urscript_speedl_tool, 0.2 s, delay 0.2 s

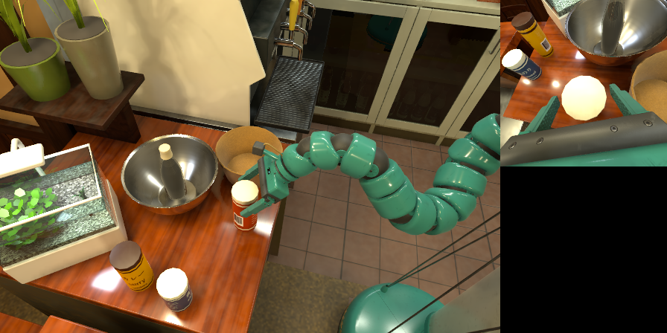R -11 693 483, -69 72 -5, -7 0 100, 93. Camera 824, 0 77 64, 100 0 0

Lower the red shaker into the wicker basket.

speedl(in_tool([-0.004, 0.000, 0.022, 0.00, 0.00, 0.00]), a=5)
rq_move(39)
